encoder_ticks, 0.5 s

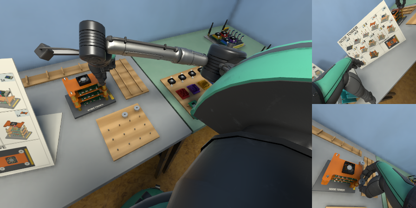R joints 58 55 -55 124 34 -101 82, 490 -225 120, 1 -2 -100, 86 -52 2, 15, tips 15 31 124, 23 62 125, 6 61 125, -10 42 56, -22 42 51. L joints 59 116 -50 127 116 -48 -17, 384 372 213, 0 0 -100, -88 48 0, 96, tips 15 12 123, 21 -106 124, 4 -106 125, -13 -107 122, -28 -104 102. Torso joints 237. Base. Head -46 46. Camera 113 -57 482, 38 -50 -78, -71 -70 10
2712,2670,1427,3453,2432,896,2985,15,15,31,124,23,62,125,6,61,125,-10,42,56,-22,42,51,2720,3367,1476,3487,3363,1500,1850,96,15,12,123,21,-106,124,4,-106,125,-13,-107,122,-28,-104,102,237,0,0,2048,1527,2572

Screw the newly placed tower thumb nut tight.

2683,2866,1474,3420,2802,1367,2286,22,14,29,124,24,65,125,6,65,125,-10,42,56,-21,41,51,2718,3365,1475,3487,3361,1501,1850,96,15,12,123,21,-106,124,4,-106,125,-13,-107,122,-28,-104,102,238,0,0,2048,1527,2572
